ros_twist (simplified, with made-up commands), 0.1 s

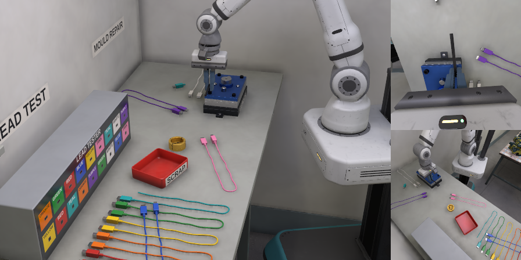R 472 -168 97, 0 0 -100, 96 -29 0, 5. Camera 700 1520 881, -9 -87 -49, -99 11 -1

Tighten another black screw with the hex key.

twist: {linear: {x: 0.010, y: -0.007, z: -0.001}, angular: {x: -0.03, y: 0.00, z: -1.64}}
gripper: {position: 0.000}
